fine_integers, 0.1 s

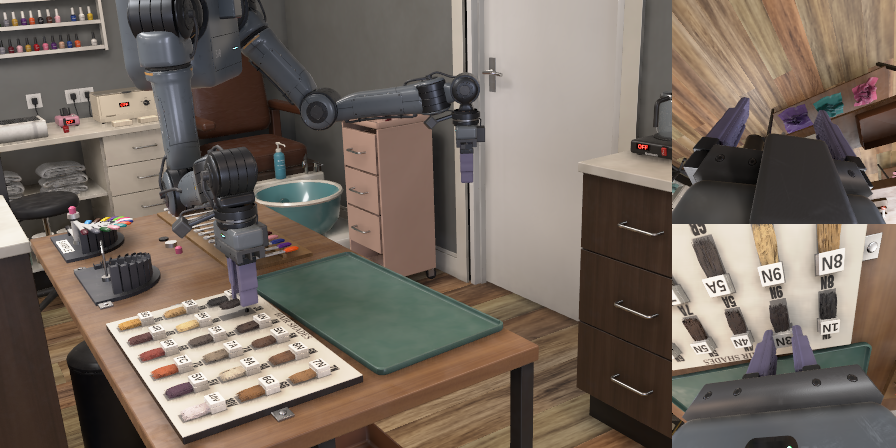R 234 -548 43, 0 0 -100, -61 79 0, 25. L 613 183 55, 0 0 -100, 0 -100 0, 94. Base. Camera 573 -1651 511, -15 94 -30, 99 14 -7
23394,-54797,4331,10105,-29719,-68,2504,61334,18324,5546,31413,1,-3,9400,0,0,0

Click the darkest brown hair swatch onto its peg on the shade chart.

23403,-54848,4089,10104,-29706,-40,103,61353,18313,5556,31416,1,-1,9400,-3,5,0
